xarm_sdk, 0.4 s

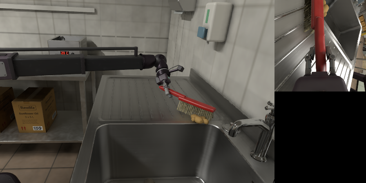R 791 -668 61, -46 -65 -60, -80 1 60, 29. Camera 70 -1071 420, 71 58 -40, 65 -76 4
arm.set_servo_cartesian([791.2, -667.9, 61.5, 134.8, -31.6, -62.8])
arm.set_gripper_position(348)

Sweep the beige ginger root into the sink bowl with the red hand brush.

arm.set_servo_cartesian([701.6, -665.2, 63.4, 133.9, -31.9, -57.0])
arm.set_gripper_position(0)
